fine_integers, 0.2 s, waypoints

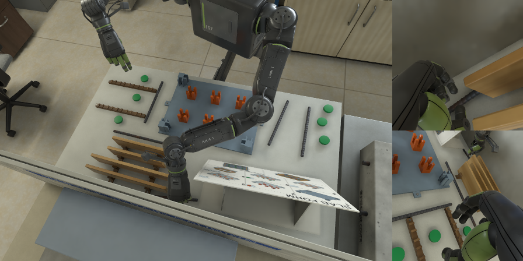R 403 -253 193, 0 0 -100, 50 87 0, 49, tips 15 15 124, 23 79 125, 7 78 125, -10 40 66, -21 39 59. L 681 219 30, -5 9 -99, -86 -51 -1, 10, tips 18 -29 106, 18 -65 108, 6 -44 74, -10 -40 66, -22 -39 60. Base. Camera 740 435 916, -31 -33 -89, -59 80 -9
40327,-25298,19262,-8071,-30325,5,4896,1495,1458,12445,2348,7878,12543,689,7829,12493,-992,4025,6560,-2149,3881,5939,68063,21851,3035,-26799,15216,1362,1038,1799,-2899,10610,1764,-6522,10766,642,-4352,7434,-981,-4030,6625,-2164,-3915,5985,0,0,0

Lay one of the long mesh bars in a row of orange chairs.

40322,-25292,19266,-8072,-30324,7,4883,1491,1417,12446,2348,7931,12521,685,7834,12489,-1002,3989,6497,-2134,3905,5919,68451,21998,2827,-26659,15291,1534,1054,1785,-2916,10666,1764,-6522,10745,640,-4353,7446,-986,-4107,6622,-2129,-3966,5956,0,0,0
